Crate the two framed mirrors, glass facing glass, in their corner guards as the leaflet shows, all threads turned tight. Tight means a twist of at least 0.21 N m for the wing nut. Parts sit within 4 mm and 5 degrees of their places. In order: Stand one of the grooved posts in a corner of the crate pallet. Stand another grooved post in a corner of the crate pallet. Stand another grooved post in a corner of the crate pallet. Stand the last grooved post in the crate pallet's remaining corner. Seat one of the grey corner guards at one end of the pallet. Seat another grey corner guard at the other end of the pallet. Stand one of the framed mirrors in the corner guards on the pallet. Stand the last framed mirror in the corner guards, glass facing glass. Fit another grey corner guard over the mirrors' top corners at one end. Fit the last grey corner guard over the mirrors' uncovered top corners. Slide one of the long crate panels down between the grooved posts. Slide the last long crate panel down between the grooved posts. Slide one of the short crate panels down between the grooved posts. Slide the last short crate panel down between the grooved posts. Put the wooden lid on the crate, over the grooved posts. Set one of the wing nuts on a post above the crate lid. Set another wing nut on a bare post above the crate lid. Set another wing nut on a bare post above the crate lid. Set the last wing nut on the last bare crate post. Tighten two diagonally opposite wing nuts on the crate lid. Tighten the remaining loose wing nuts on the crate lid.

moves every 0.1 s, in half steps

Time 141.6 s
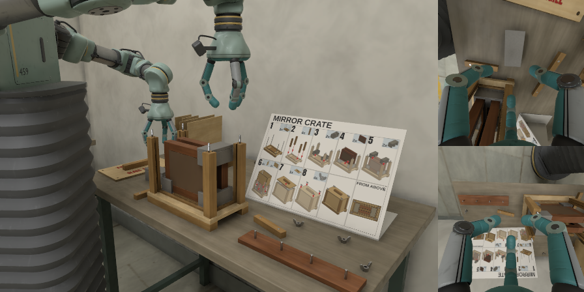C516 R506528444500600500469500595041t500472646i525514646m475514647e454474397 L449582549499600500507500600070t500543646i537479647m463479647e411511606

L487594518501512498500
L489564511501508498500
L494532504
L496512500500502500500
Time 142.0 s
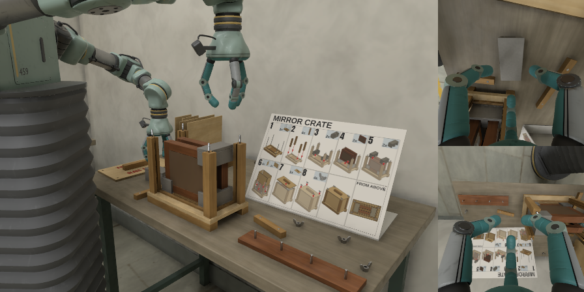C516 R506528445500600500469500595041t500472646i525514646m475514647e454474397 L448594552500600500512500599070t500543646i537479647m463479647e408516606

hold
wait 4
L499496497
L499494497
hold
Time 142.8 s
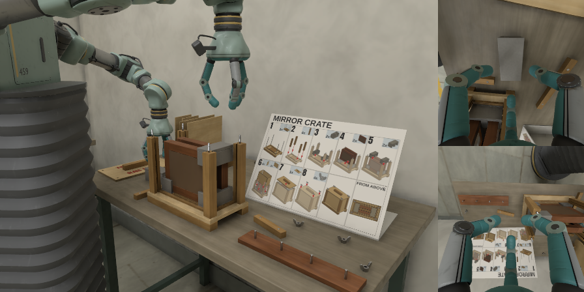C516 R506528445500600500469500595041t500472646i525514646m475514647e454474397 L448594552500600500512500599070t500543646i537479647m463479647e408516606

hold
hold
L496514499
L496532499
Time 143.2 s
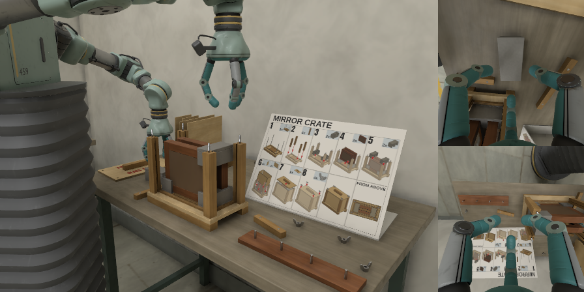C516 R506528445500600500469500595041t500472646i525514646m475514647e454474397 L448595552500600500512500599070t500543646i537479647m463479647e408516606

L496548499
L496552499e509522488
L496546499
L498536499
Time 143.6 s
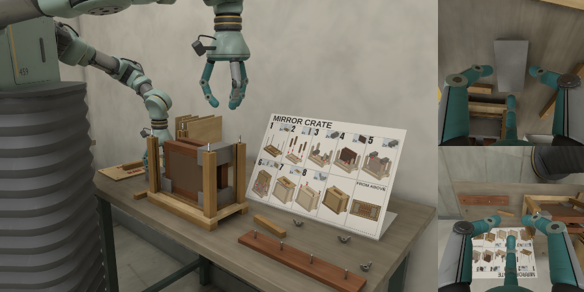C516 R506528445500600500469500595041t500472646i525514646m475514647e454474397 L448604552500600500512500599070t500543646i537479647m463479647e408520605

L499520497
L498506499
hold
hold
Lt500495500i496503500m505502500
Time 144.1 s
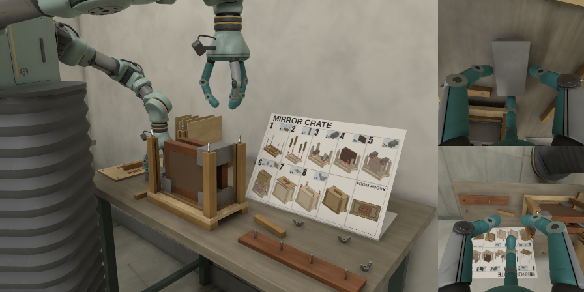C516 R506528445500600500469500595041t500472646i525514646m475514647e454474397 L448606552500600500512500599070t500543646i537479647m463479647e408521604

hold
Li496503500
Lt500495500i496502500m505503500
Li496502500
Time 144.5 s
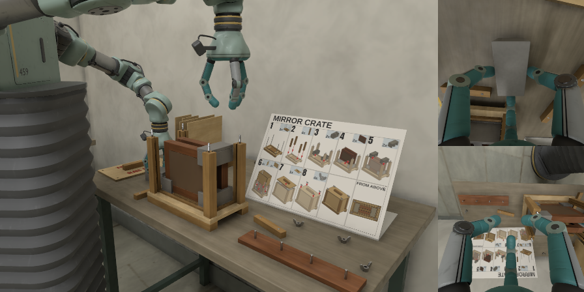C516 R506528445500600500469500595041t500472646i525514646m475514647e454474397 L448606552500600500512500599060t500538646i533481647m467481647e408521604

Lt500498500i496502499m504502499
Lt500493498i489506497m510506497
Lt500487496i482510494m517510494
L499486497500502500500t500485495i481511493m519511493
